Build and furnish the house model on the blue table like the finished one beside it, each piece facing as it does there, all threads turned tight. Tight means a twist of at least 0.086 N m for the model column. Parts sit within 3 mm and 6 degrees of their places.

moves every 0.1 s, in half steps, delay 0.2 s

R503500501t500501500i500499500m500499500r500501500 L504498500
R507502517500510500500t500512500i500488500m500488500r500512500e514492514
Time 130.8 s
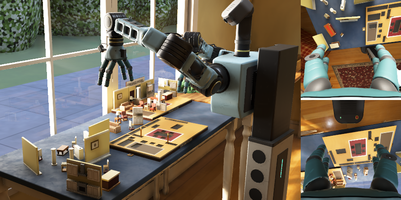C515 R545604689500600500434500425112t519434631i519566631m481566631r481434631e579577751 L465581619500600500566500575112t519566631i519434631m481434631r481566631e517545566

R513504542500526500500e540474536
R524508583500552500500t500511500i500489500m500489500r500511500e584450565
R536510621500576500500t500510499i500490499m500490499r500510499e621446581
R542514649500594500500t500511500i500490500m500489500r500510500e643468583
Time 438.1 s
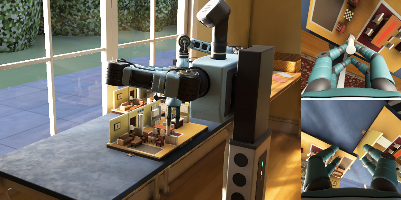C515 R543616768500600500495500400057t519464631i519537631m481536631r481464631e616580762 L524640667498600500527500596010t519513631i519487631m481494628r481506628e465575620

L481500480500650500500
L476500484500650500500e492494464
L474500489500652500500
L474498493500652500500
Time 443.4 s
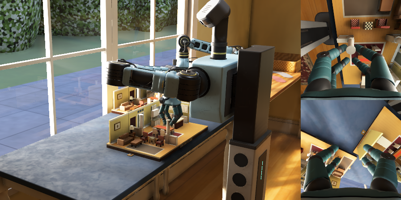C515 R543616768500600500495500400057t519464631i519537631m481536631r481464631e616580762 L522640672499600498418501557014t519515631i519485631m481491631r481509631e466575622

L504498494500524500500i500502500m500501500r500499500
L507500491500548500500t500489495i500518492m500516491r500484491
L510500487502576499500t500478489i500533481m500530479r500470479
L510500483502600499500t500472484i500540471m500537469r500463469
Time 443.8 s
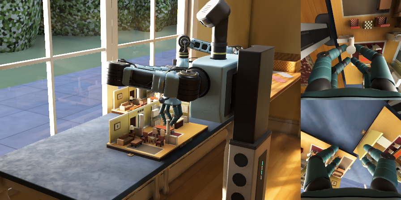C515 R542616768500600500495500400057t519464631i519537631m481536631r481464631e616580762 L522640672499600498425501566012t519514630i519486631m481494631r481506631e466575622

L511498478500620500500e499496496
L507498475500632500500e500492494
L502498473500638500500m500535471
L498498473500640500500
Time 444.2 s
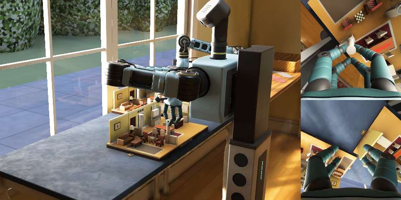C515 R542616768500600500495500400057t519464631i519537631m481536631r481464631e617580762 L524640669498600499478501598008t519512630i519488630m481495629r481505629e466575622

L494498474500640500500
L490498476500640500500
L485498478500640500500
L482498481500640500500
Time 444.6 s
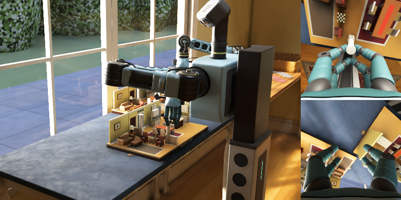C515 R543616768500600500495500400057t519464631i519537631m481536631r481464631e617580762 L523640665499600500555500583008t519512630i519488630m481495629r481505629e465575618

L479498485500640500500
L477498490500640500500
L476498494500640500500e492496469
L476498499502638499500e496496474
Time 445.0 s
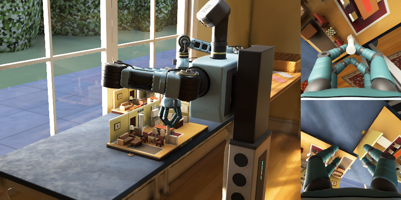C515 R543616768500600500495500400057t519464631i519537631m481536631r481464631e617580762 L520640663500600501598500518008t519512630i519488630m481495629r481505629e463576612

L477498503502638499500e499496481
L480498508500634500500
L483498511500628500500
L487498510500610500500
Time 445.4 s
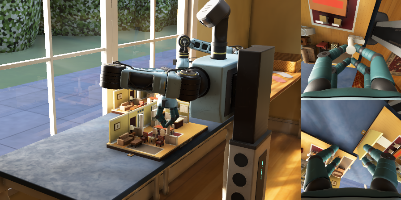C515 R543616768500600500495500400057t519464631i519537631m481536631r481464631e617580762 L516640664501600501582500443008t519512630i519488630m481495629r481505629e463575609

L490498508502584499500
L495498504502556499500
L498498501500530500500
hold
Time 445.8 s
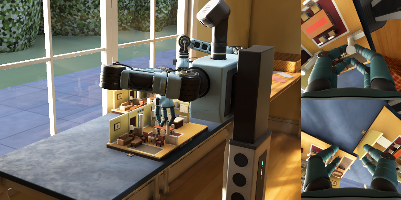C515 R543616768500600500495500400057t519464631i519537631m481536631r481464631e616580762 L514640666502600501542500409008t519512630i519488630m481495629r481505629e463576609

L499498498500504500500
hold
hold
L499498498500510500500
L500498500500520500500
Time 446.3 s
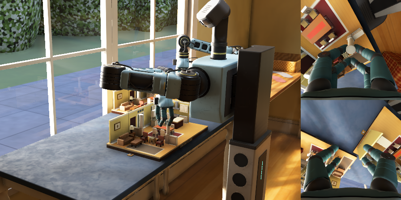C515 R543616768500600500495500400057t519464631i519537631m481536631r481464631e616580762 L514640666502600501537500407008t519512630i519488630m481495629r481505629e463576609

L499498503500536500500
L500498504500546500500
L500498504500546500500
L500498504500538500500
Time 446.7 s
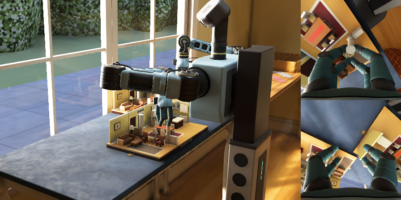C515 R542616768500600500495500400057t519464631i519537631m481536631r481464631e616580762 L514640667501600500521500402008t520512630i519488630m481495629r481505629e463576610

hold
L502498499502512499500
L501498497
hold
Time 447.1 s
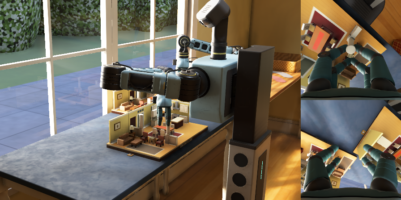C515 R542616768500600500495500400057t519464631i519537631m481536631r481464631e617580762 L514640668501600500505500400008t520512629i519488630m481495629r481505629e463576611

hold
Lt498475486i501539471
Li501539471
Li501539471
Li501539471
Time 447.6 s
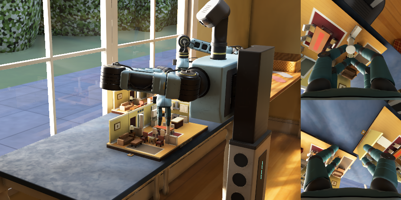C515 R542616768500600500495500400057t519464631i519537631m481536631r481464631e617580762 L514640668502600501505501400008t519512630i519488630m481495629r481505629e463577610

Li501539471
L503498497i501539471
Lt501476486i501539471
Li501539471
hold
L501500497
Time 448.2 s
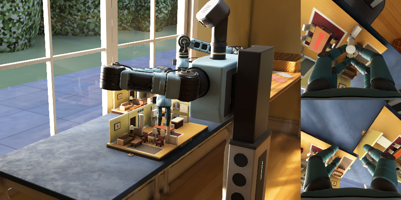C515 R542616768500600500495500400057t519464631i519537631m481536631r481464631e617580762 L514640668502600501504501400007t518511629i519488630m481495629r481505629e463577610

hold
hold
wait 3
Lm500534471r500465470
Lr500466471
